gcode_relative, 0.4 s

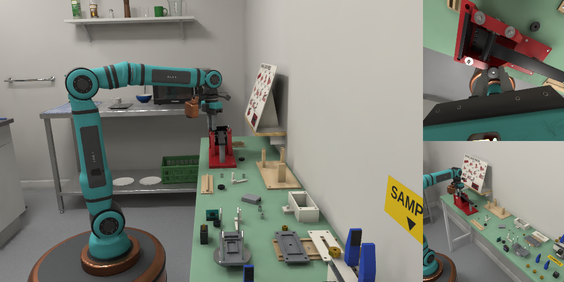R 491 290 144, 0 0 -100, 71 -71 0, 23. Camera 761 -1204 490, -17 95 -26, 98 17 -3

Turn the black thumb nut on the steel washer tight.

G91 G1 X-0.3 Y-0.8 Z0.0 A0.1 B0.2 C44.3 S38.4
